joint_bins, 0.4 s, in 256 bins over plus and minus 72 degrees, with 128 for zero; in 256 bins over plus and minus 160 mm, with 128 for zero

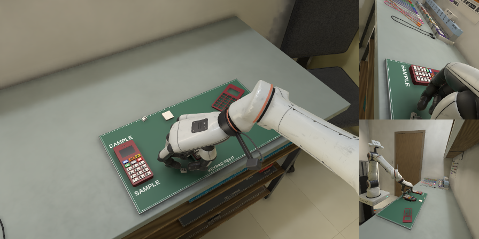R joints 13 4 112 29 66 -111, 570 39 22, 4 6 -100, 57 82 7, 4, tips 24 48 155, 26 85 157, 9 62 105, -14 57 94, -30 55 84. Torso joints 331. Base. Camera 262 267 688, 53 -35 -77, -50 -86 5

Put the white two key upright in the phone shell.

128 128 128 129 127 127 6 128 128 128 128 128 128 128 128 128 128 128 128 128 128 128 128 128 128 128
